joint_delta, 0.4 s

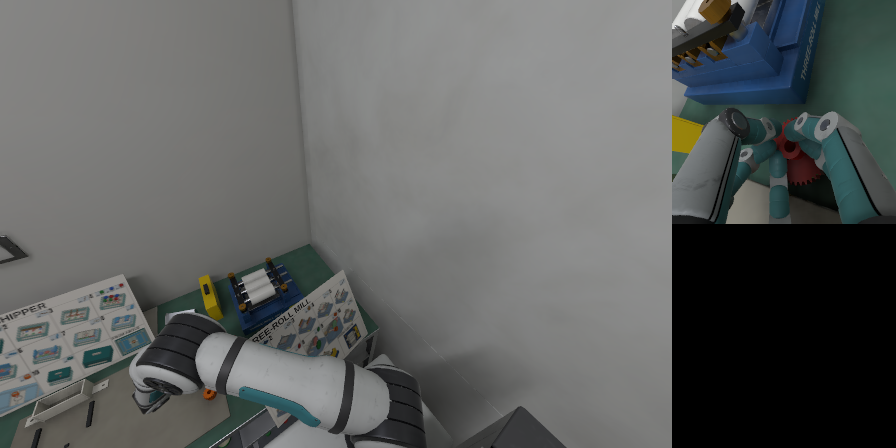R joints -47 66 83 -63 68 -33, 579 258 54, 50 -68 -54, -31 43 -84, 24, tips 0 -17 145, 13 -4 144, 17 13 146, -17 13 146, -15 -5 144. Torso joints 745. Base. Camera 15 142 905, 67 -44 -60, -55 -83 0

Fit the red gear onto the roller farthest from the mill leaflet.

R500474516504505491485t500500500i500500500m491498497r509498497l500500500 B500500500
